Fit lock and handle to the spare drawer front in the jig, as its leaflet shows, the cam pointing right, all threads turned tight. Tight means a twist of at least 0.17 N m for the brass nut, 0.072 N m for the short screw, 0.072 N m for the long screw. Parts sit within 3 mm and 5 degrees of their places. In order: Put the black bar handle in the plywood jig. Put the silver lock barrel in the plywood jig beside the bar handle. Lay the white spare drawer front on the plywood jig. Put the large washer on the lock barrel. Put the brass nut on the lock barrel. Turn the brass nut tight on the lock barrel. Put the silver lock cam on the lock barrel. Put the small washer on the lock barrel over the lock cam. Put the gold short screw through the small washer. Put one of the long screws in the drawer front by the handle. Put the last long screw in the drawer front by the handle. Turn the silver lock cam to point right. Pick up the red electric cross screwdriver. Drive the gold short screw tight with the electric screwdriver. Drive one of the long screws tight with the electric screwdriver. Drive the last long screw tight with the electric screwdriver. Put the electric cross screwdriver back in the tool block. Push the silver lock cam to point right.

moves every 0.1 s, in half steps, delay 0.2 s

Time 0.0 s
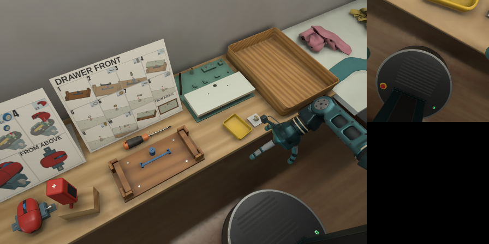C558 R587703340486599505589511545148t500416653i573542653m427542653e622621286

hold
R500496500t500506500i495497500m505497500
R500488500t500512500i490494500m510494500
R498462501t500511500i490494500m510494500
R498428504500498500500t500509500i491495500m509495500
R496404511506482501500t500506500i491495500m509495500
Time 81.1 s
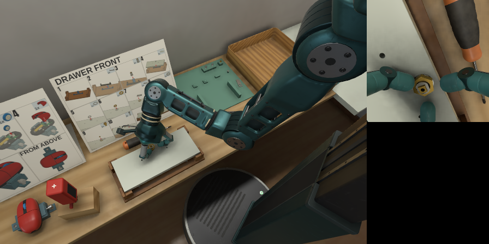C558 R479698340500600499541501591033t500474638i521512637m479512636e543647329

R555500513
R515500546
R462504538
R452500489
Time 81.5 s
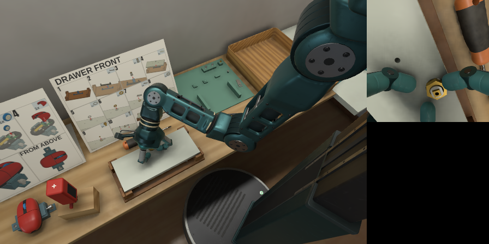C558 R480697337500600500541500591034t500476637i524514638m479512637e547648326

R486502444
R534500463
R557500513m505497498
R515500546
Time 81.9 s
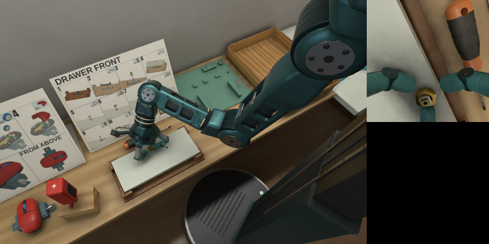C558 R475698337501600500541500591034t500476637i521512637m475514638e543647327

R460502539i496498498
R452500489
R482502445
R511500460m502499499
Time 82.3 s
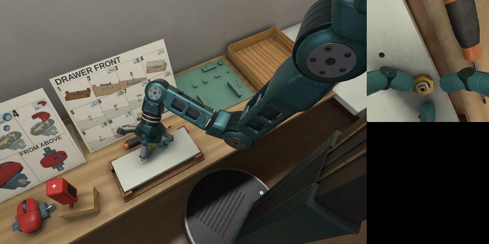C558 R477698341500600500541500591033t500473638i521512637m480512636e543647329

R518500506m505497498
R516500525
hold
hold
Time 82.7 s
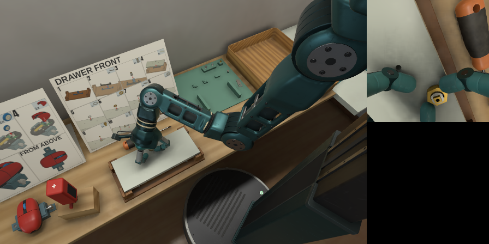C558 R477698336500600500541500591031t500476636i520512636m479512636e544648327

hold
hold
hold
R488500478
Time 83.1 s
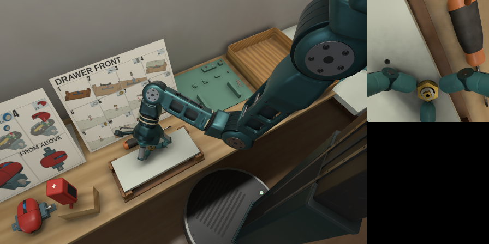C558 R478698338500600500541500591030t500476636i520512636m480512636e545648327

R485498465
R519498493
R547500534
R514502548
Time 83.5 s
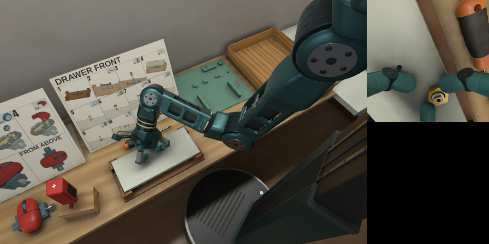C558 R476698334500600500541500591030t500476636i520512636m480512636e544648326

R462502536
R453498487
R487500446
R533500465m502499499
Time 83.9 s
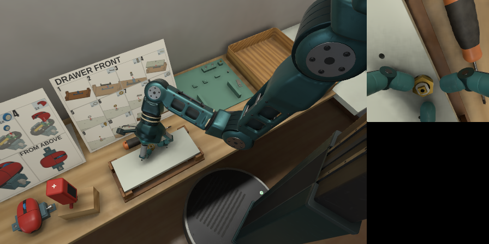C558 R477698341500600500541500591032t500474637i521512636m480512636e543647329

R556500517m504497499
R513500546m501499500
R460502539
R452500489
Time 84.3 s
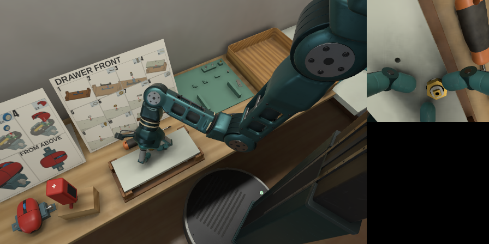C558 R480697337500600500541500591034t500476636i524514638m479512636e547648326

R484502444
R511500460
R518500506m506497498
R514500525m502499499
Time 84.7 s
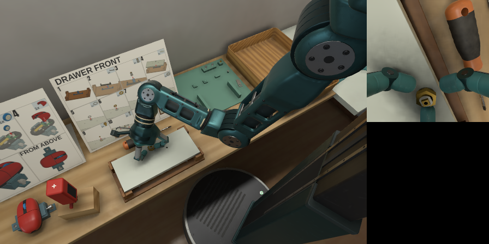C558 R475698337501600500541500591035t500476637i520512636m475515638e543647327

hold
hold
R500500500
R501500498500498500500
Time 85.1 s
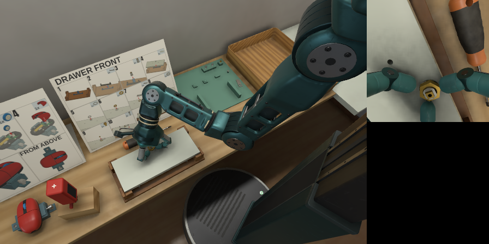C558 R477698338500600500541500591030t500476636i520512636m480512636e544648327

R502500500500480500500
R500500502500462500500
R499500502500452500500
R498502500500454500500
